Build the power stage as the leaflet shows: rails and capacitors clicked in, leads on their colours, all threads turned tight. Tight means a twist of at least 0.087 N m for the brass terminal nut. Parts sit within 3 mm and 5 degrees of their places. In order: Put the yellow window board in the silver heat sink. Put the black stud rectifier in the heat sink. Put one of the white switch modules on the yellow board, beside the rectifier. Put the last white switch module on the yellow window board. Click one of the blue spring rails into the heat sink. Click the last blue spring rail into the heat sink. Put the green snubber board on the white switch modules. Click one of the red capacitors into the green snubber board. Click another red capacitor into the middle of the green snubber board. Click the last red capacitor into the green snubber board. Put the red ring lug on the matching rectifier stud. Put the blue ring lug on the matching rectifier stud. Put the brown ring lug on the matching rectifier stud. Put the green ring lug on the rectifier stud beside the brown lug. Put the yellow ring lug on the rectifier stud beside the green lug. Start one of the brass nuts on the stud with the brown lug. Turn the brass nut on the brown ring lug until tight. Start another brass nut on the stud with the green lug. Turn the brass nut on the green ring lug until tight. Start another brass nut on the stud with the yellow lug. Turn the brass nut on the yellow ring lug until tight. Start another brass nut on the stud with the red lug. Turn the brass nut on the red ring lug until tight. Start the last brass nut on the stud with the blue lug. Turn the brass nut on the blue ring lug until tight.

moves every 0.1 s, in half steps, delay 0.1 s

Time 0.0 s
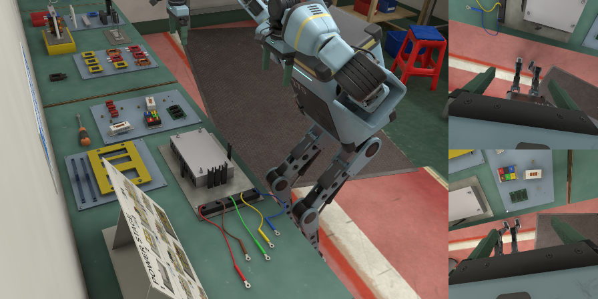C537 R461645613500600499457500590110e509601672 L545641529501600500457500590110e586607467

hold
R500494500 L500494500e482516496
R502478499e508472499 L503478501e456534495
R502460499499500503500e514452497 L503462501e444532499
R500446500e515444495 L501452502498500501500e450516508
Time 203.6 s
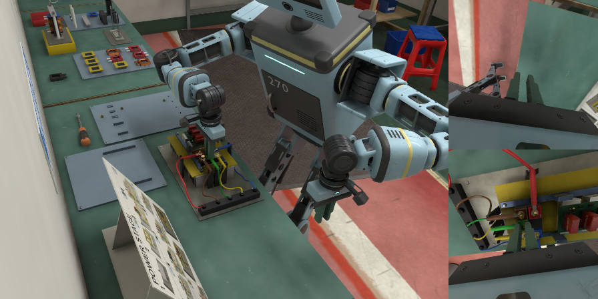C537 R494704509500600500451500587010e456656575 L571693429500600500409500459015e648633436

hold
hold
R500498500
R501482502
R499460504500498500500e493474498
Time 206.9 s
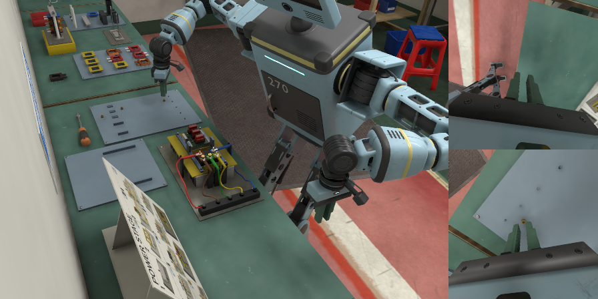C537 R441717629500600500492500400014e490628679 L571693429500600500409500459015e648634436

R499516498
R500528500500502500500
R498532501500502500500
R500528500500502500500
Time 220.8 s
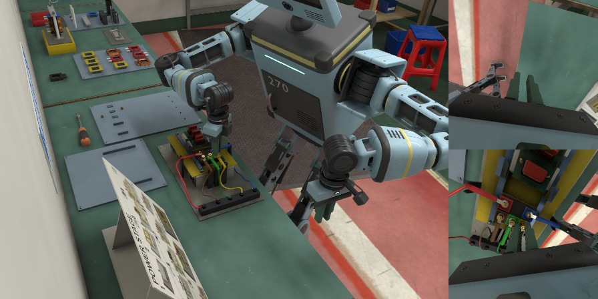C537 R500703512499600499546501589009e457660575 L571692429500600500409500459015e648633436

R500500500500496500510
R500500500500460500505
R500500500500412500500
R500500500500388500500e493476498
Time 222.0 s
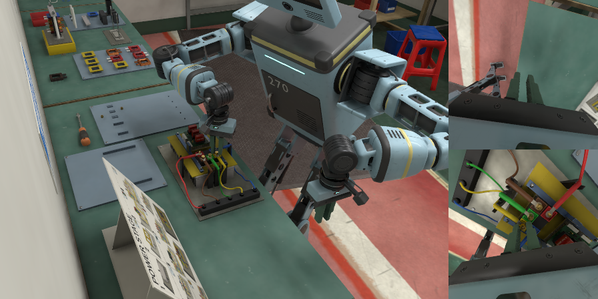C537 R500703512500600499400500504014e455652575 L571693429500600500409500459015e648633436

R501498497500382500500
R501500497502380499500
R500502500500382500500
R500500500500380500500e499484498
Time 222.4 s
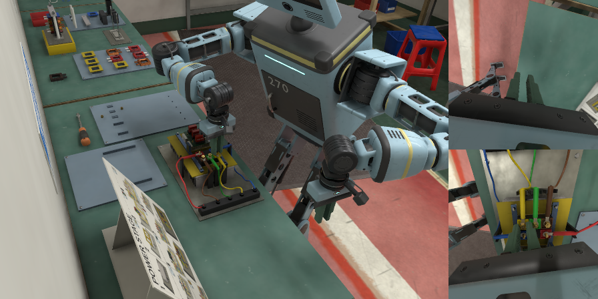C537 R500703511499600500434499425014e455649574 L571693429500600500409500459015e648633436

R500500500500380500500
R500500500501382502500
R500500500500384500500
R500500500500382500500e499484498
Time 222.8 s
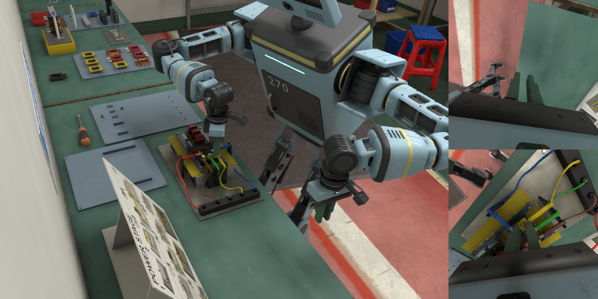C537 R500703512499600500517500402014e455646574 L571693429500600500409500459015e648633436

R500500500500380500500
R500500500500380500500
R500500500500382500500
R500500500501384502500
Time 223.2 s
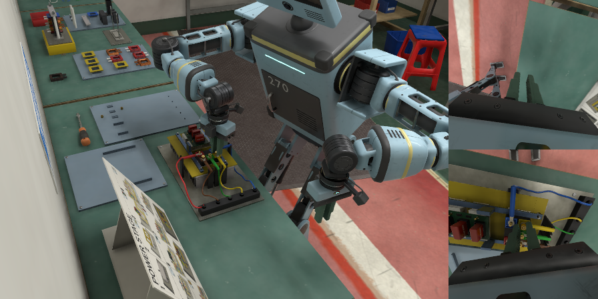C537 R500703512499600499588500452014e454643574 L571693429500600500409500459015e648633436

R500500500501388502500e501488496
R500500500500420500500
R499498498499466498500
hold
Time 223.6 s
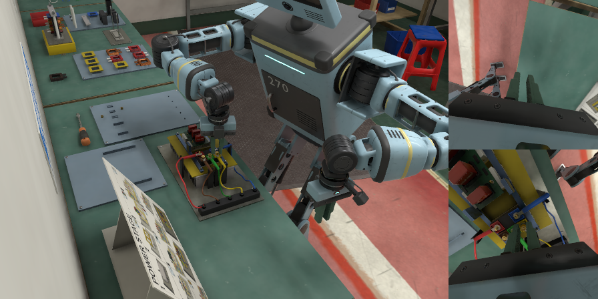C537 R500703512499600499598501518014e454642573 L571693429500600500409500459015e648633436

hold
R500502500500548500486
R500500500500596500500
R500500500500616500500e500504500
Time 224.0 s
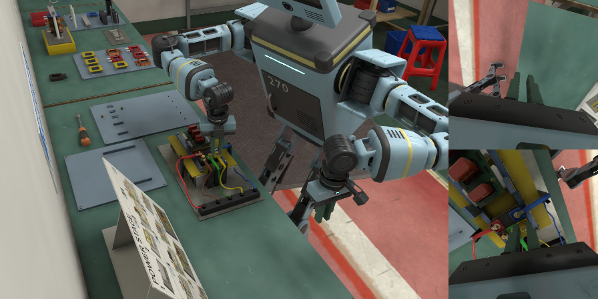C537 R500703512499600499600501495010e454643573 L571692429500600500409500459015e648633436

R500500500500618500500
R500500500500618500500
R500500500500618500500
R500500500500618500500e502510499
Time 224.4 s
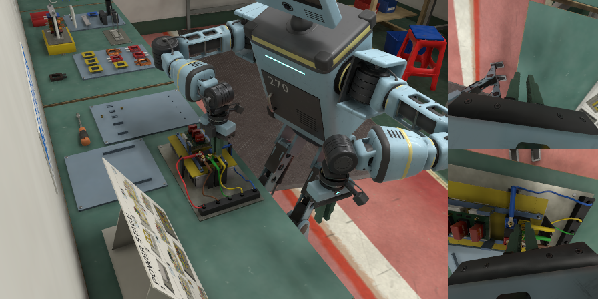C537 R500703512499600500559500420009e455645574 L571693429500600500409500459015e648633436

R500500500500620500500
R500500500500618500500
R500500500498618501500e501508502
R500500500498620501500
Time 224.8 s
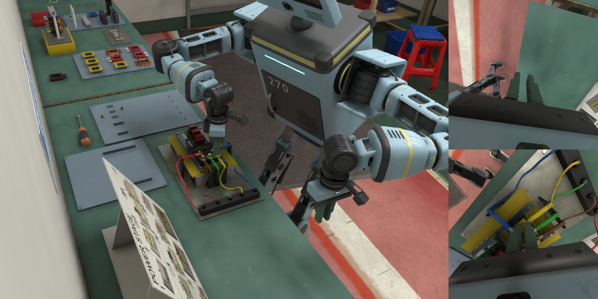C537 R500703511499600500474500403009e455647574 L571693429500600500409500459015e648633436

R500500500500618500500
R501500502499616498500e501510502
R501500502497618499500
R500500500500618500500
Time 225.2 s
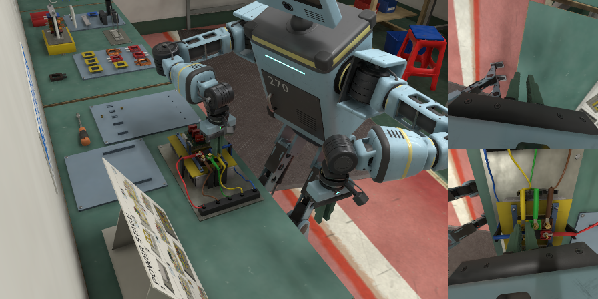C537 R500703511499600499409499459009e455650574 L571693429500600500409500459015e648633436

R500500500500620500500
R500500500500620500500e501512502
R500500500497618499500
R500500500498618501500
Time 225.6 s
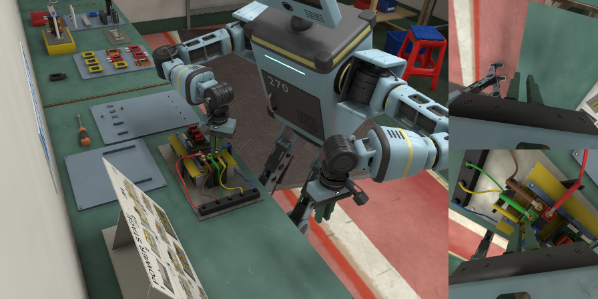C537 R500703511499600500411499546009e456653574 L571693429500600500409500459015e648634436

R500500500499620498500
R502500499499618498500e503514503
R502500499500618500500
R500500500498618501500
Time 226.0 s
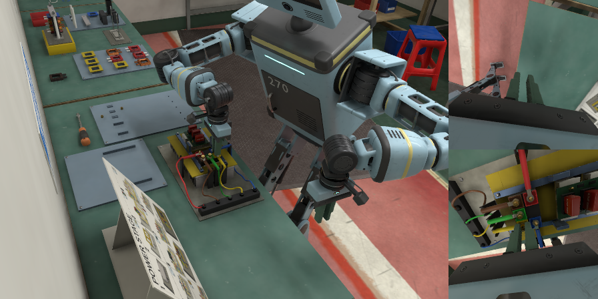C537 R500704511499600500481500598009e457657574 L571692429500600500409500459015e648633436

R500500500498612501500
R500500500500574500500e503510501
R502500499500528500500
hold
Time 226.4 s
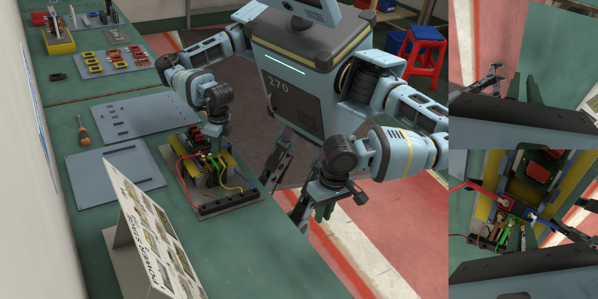C537 R500704512499600500545501589009e457660575 L571692429500600500409500459015e648633436

hold
R500500500500450500510
R500500500500400500505
R500500500500384500500e492478501
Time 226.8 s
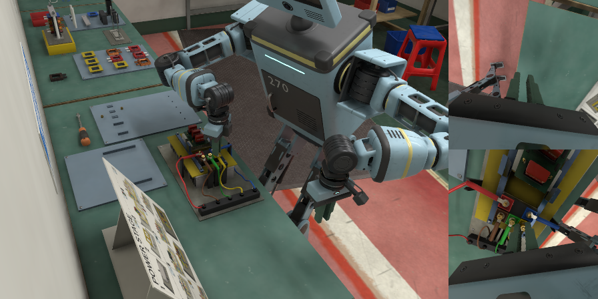C537 R500704511499600500521501598019e457658575 L571693429500600500409500459015e648633436

R500500500500384500500
R500500500500382500500
R500500500502382499500
R500500500502380499500e496480499
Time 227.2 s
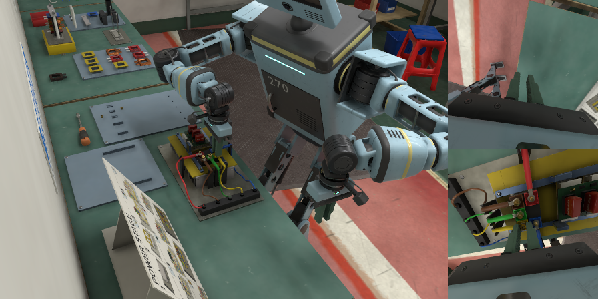C537 R500704512499600499438500578014e456655575 L571692429500600500409500459015e648633436

R500500500500380500500
R498500501500382500500
R501500502503382501500
R500498500501382502500e497480497
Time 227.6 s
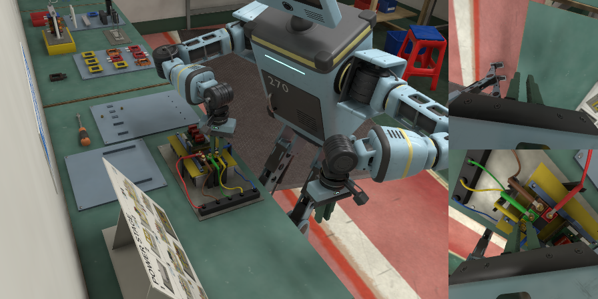C537 R500704512499600500401499489014e455651574 L571692429500600500409500459015e648633436

R501498496500380500500
R499500498500382500500
R500500500500384500500
R501500502502382499500e499484498
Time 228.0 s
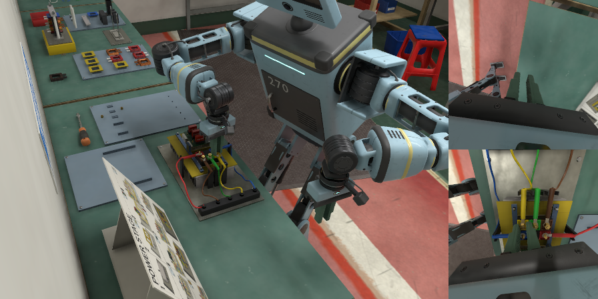C537 R500703512499600500437499422014e455648574 L571693429500600500409500459015e648633436

R501500497500380500500
R499500498500380500500
R500502500500380500500
R500500500500382500500e499486498
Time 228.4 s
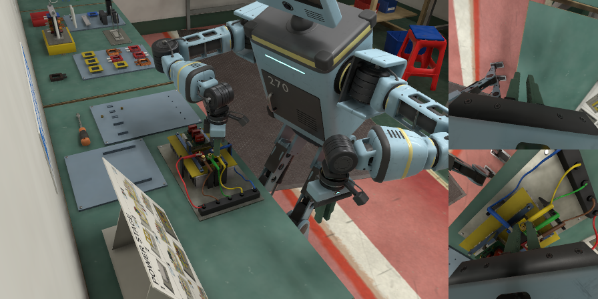C537 R500703511499600500521500402014e455646574 L571693429500600500409500459015e648633436

R500500500500380500500
R500500500501382502500
R501500502501382502500
R500500500500386500500e499488498
